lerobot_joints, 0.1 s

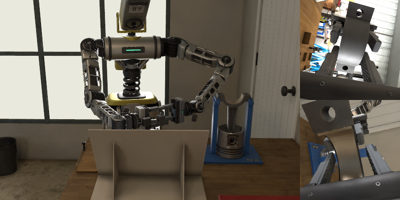R joints 41 -1 -26 50 -74 90 -2, 460 83 191, -35 94 0, 0 -1 100, 60. L joints 69 57 -111 104 44 36 108, 430 82 188, 35 -94 -1, 0 -1 100, 42. Torso joints 475. Base. Camera 1928 -198 737, -94 15 -30, 15 99 0
{"right_j1.pos": 41.4, "right_j2.pos": -1.3, "right_j3.pos": -25.8, "right_j4.pos": 49.8, "right_j5.pos": -74.0, "right_j6.pos": 89.9, "right_j7.pos": -1.8, "right_grip.pos": 54, "left_j1.pos": 68.6, "left_j2.pos": 57.1, "left_j3.pos": -111.3, "left_j4.pos": 104.0, "left_j5.pos": 43.7, "left_j6.pos": 35.6, "left_j7.pos": 107.9, "left_grip.pos": 38, "t1.pos": 475.3, "forward.pos": 0.0, "left.pos": 0.0, "turn_left.pos": 0.0}

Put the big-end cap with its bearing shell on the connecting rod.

{"right_j1.pos": 41.6, "right_j2.pos": -0.1, "right_j3.pos": -25.4, "right_j4.pos": 49.5, "right_j5.pos": -73.4, "right_j6.pos": 91.0, "right_j7.pos": -2.0, "right_grip.pos": 54, "left_j1.pos": 68.5, "left_j2.pos": 58.3, "left_j3.pos": -111.6, "left_j4.pos": 104.3, "left_j5.pos": 43.0, "left_j6.pos": 37.0, "left_j7.pos": 108.0, "left_grip.pos": 29, "t1.pos": 475.6, "forward.pos": 0.0, "left.pos": 0.0, "turn_left.pos": 0.0}
